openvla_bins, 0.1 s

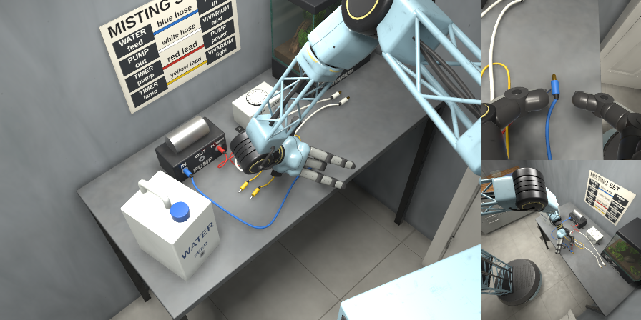R 203 -13 1326, 64 2 77, 69 44 -58, 27, tips 0 -26 158, 30 125 157, 0 24 160, -30 123 159. Camera 1106, -8 -63 -78

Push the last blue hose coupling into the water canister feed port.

133 128 135 128 128 128 45 128 128 128 128 128 128 128 128 128 128 128 128
